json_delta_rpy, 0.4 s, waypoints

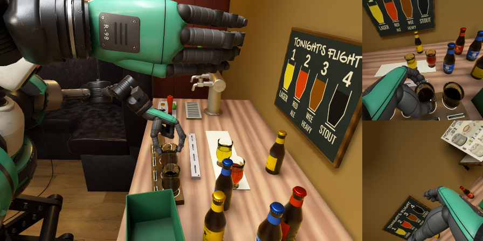R 497 -276 488, 79 61 -4, 61 -79 -6, 96, tips 15 -12 123, 21 106 124, 4 106 125, -13 107 122, -28 104 102. L 535 -25 114, 1 -45 -89, -100 0 -1, 42, tips 14 -16 124, 24 -73 125, 6 -73 125, -10 -43 56, -22 -41 51. Base. Camera 375 -580 509, 29 84 -46, 95 -32 3

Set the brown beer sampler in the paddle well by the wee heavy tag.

{"right": {"position": {"x": -0.2, "y": 0.3, "z": 0.2}}, "left": {"position": {"x": -2.6, "y": 0.0, "z": -2.3}, "rotation": {"roll": -0.1, "pitch": 0.2, "yaw": -0.4}, "grip": 0.28, "thumb": {"thumb_x": 1.4, "thumb_y": -18.9, "thumb_z": -3.8}, "index": {"index_x": -1.4, "index_y": 10.6, "index_z": -2.0}, "middle": {"middle_x": 0.4, "middle_y": 8.7, "middle_z": -2.5}, "ring": {"ring_x": -0.1, "ring_y": -0.2, "ring_z": -0.1}, "little": {"little_x": 0.3, "little_y": 0.0, "little_z": 0.0}}, "base": {"forward": -0.1, "left": 0.2, "turn_left": 0.0}}
